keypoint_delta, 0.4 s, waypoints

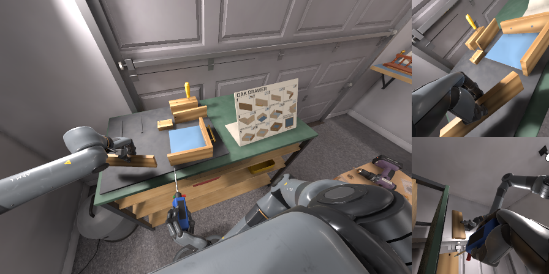R -98 577 133, -26 -1 96, -80 -56 -22, 36, tips 17 23 123, 26 74 125, 6 77 124, -15 69 121. L -331 511 330, -2 99 -12, -6 -12 -99, 8, tips 17 -33 123, 24 -58 125, 6 -58 125, -13 -57 121. Base. Camera 634, 0 75 66, 100 0 0

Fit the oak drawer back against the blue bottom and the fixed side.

R500499500489493496512509503t504543481i497470490m500484495r500500500 L518480560484500510497499490t507455473i498528486m500517491r501508497 B500500500
